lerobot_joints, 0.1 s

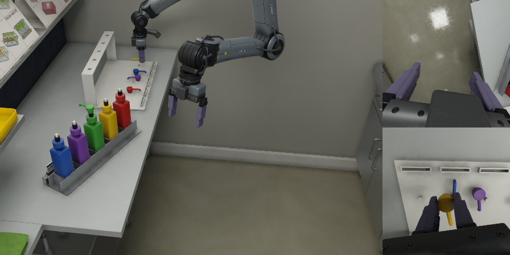R joints -27 8 48 72 -40 -51 14, 84 -531 94, 0 0 -100, 40 92 0, 28. L joints -18 3 9 124 20 -98 -2, 343 352 359, 16 7 -99, 42 -91 0, 94. Torso joints 776. Base. Camera 931 1352 1183, -42 -68 -60, -86 51 1
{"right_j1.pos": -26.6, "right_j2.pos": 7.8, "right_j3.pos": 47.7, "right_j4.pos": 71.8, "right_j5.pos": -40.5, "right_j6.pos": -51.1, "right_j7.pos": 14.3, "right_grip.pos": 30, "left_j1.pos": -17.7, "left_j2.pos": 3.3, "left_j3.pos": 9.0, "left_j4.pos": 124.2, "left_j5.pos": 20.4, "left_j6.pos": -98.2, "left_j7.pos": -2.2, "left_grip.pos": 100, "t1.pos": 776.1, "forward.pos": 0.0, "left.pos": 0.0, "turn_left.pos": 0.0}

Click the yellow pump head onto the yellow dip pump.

{"right_j1.pos": -26.4, "right_j2.pos": 2.6, "right_j3.pos": 45.4, "right_j4.pos": 80.6, "right_j5.pos": -38.8, "right_j6.pos": -57.0, "right_j7.pos": 18.9, "right_grip.pos": 0, "left_j1.pos": -17.7, "left_j2.pos": 3.3, "left_j3.pos": 9.1, "left_j4.pos": 124.2, "left_j5.pos": 20.4, "left_j6.pos": -98.2, "left_j7.pos": -2.2, "left_grip.pos": 100, "t1.pos": 776.2, "forward.pos": 0.1, "left.pos": 0.2, "turn_left.pos": 0.0}
